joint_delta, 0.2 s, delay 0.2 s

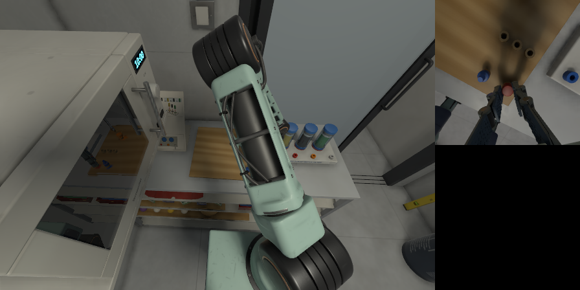R joints -32 51 -43 124 69 34 71, 417 -36 50, 0 -1 -100, 71 -70 1, 22. Torso joints 392. Base. Camera -6 139 761, 61 3 -79, 5 -100 0

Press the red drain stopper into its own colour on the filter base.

R476463430490418556573478 B500500500
